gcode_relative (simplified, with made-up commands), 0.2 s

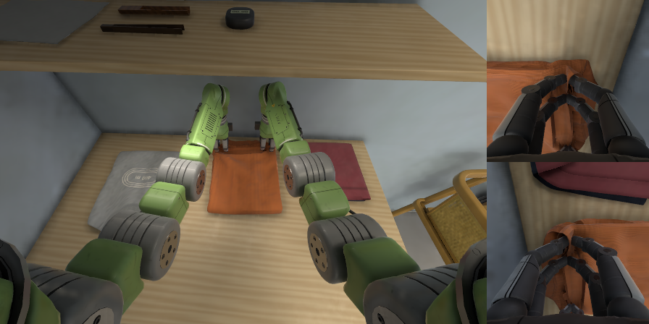R 664 -97 46, 0 0 -100, -100 0 0, 0, tips 18 -4 148, 18 12 148, -18 3 147, -18 -6 147. L 661 90 42, 0 0 -100, 100 0 0, 0, tips 18 6 148, 18 -9 148, -18 -6 147, -18 3 147. Base. Head 0 54. Camera 108 0 711, 58 0 -82, 0 -100 0

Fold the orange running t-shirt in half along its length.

T1 G91 G1 X-0.3 Y0.1 Z1.9
T2 G91 G1 X-0.3 Y-0.3 Z1.9
